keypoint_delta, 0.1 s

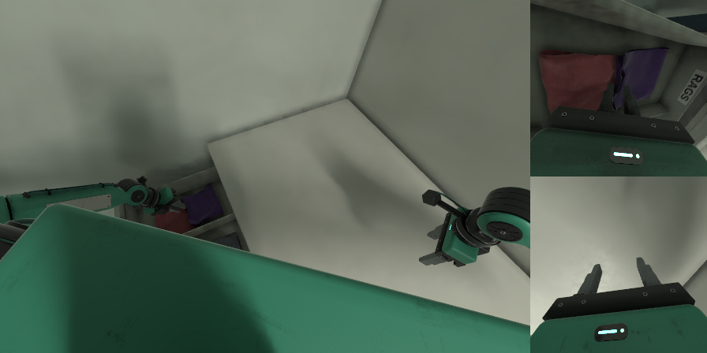R 405 545 143, 0 100 1, 59 -1 81, 66. L -333 783 358, 39 91 16, 83 -42 37, 18. Base. Head 14 57. Camera 1481, 0 84 54, 100 0 0

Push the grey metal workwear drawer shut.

R500500500500500500500500500 L489472487505497502497501498 B500500500
